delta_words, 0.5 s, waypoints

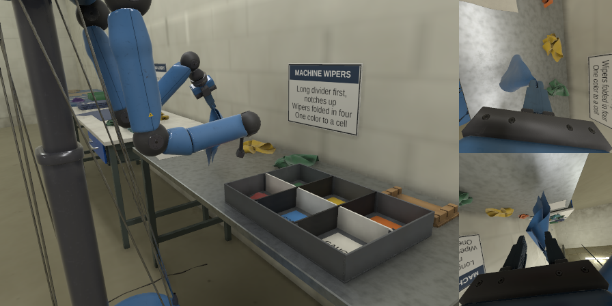R -6 301 1245, -27 37 89, -96 0 -29, 38. L -85 210 1435, 30 83 47, 88 -43 19, 2. Base. Camera 512, -1 29 96, 100 5 0

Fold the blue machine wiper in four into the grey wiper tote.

R left 4 up 2 away 26 tipaway 6 tipright 6 open 10 L right 0 tipaway 0 close 2 B500500500
